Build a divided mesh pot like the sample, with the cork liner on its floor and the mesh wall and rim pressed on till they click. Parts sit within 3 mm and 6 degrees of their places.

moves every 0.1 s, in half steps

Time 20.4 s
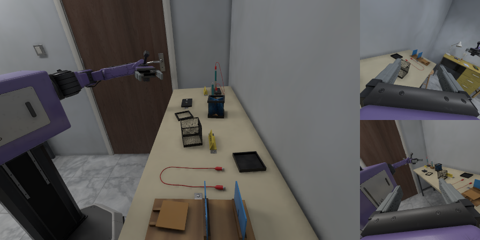C528 R392535312544507589589504455094e287554259 L462546453540507409410488459094e356550505

hold
B505500494
B516500480
B531499462
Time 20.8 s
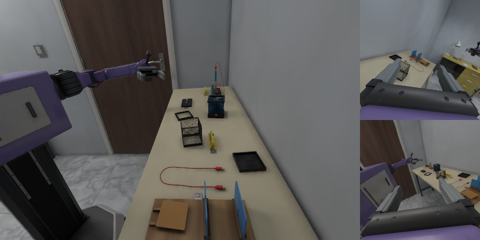C528 R392534309548507588588504452094e287554259 L467546447537507407408488462094e361550503

R507504492 L510504491 B544498447
B550497439
B550497440
B543498449
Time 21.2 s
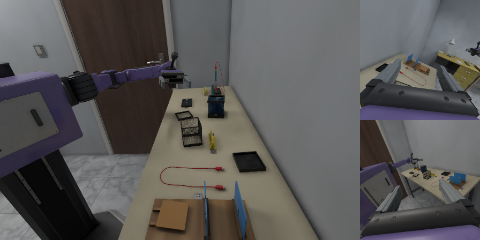C528 R397535287562507578578505437094e283554258 L495546409520507402403487480094e399550486

B531499464
B516500482
L495496509
R496496509 L494496511
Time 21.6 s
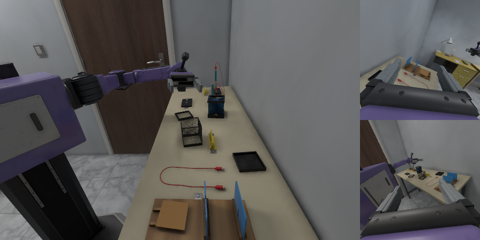C528 R397535281566507575575505434094e282554257 L501546399515507401402487484094e413550477

hold
hold
hold
R501500498
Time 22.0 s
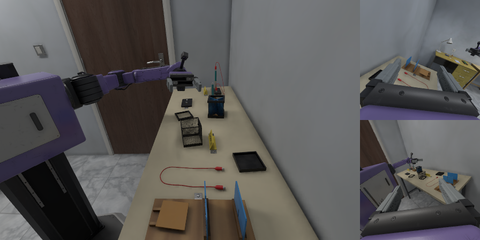C528 R397535282566507575575505434094e282554257 L501546399515507401402487484094e412550477

hold
hold
hold
hold
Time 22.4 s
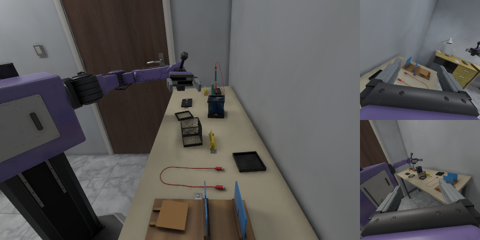C528 R397535282566507575575504434094e282554257 L501546399515507401402488484094e412550477

Le497480503
Le496454505
Le500428506
Le499416502
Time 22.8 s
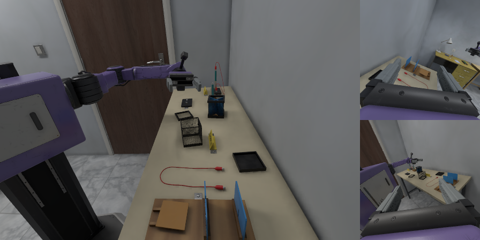C528 R397535282566507575575504434094e282554257 L501546399515507401402488484094e412545478

Le503412499
Le507412494
Le508410490
Le510408485
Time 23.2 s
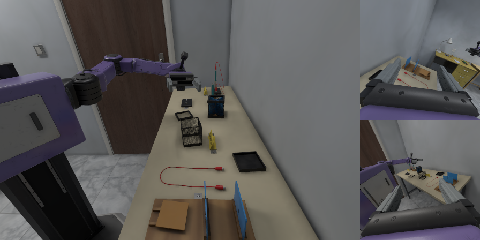C528 R397535282566507575575504434094e282554257 L501546399515507401402488484094e413531477

Le512410481
Le516414476
Le520416471
Le524416466
